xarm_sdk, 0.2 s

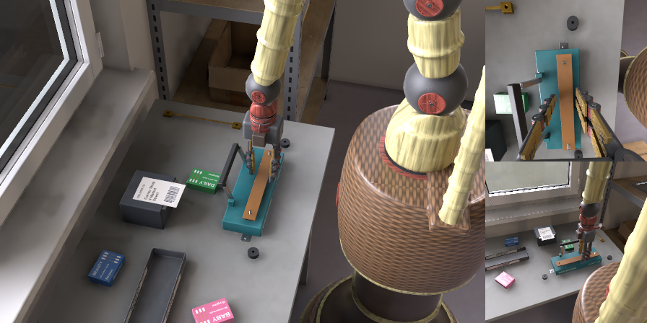R 399 -51 821, 0 0 -100, -100 9 0, 43. Camera 233 1126 2098, 13 -68 -72, -99 -17 -1
arm.set_servo_cartesian([399.1, -50.8, 821.0, 179.9, 0.0, -95.4])
arm.set_gripper_position(280)

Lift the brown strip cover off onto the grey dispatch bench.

arm.set_servo_cartesian([398.7, -50.7, 816.6, 179.9, 0.0, -95.4])
